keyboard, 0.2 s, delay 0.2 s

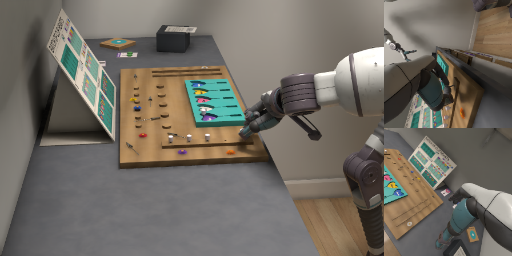R -13 413 2168, 0 100 0, -88 0 -47, 119, tips 21 -14 152, 30 130 154, 6 130 155. L 122 646 1477, -71 67 23, -25 7 -97, 0, tips 25 -42 134, 27 -68 136, 9 -55 85. Camera 696, 0 40 92, 100 0 0

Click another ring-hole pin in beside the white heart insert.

L> a1 f3 w1
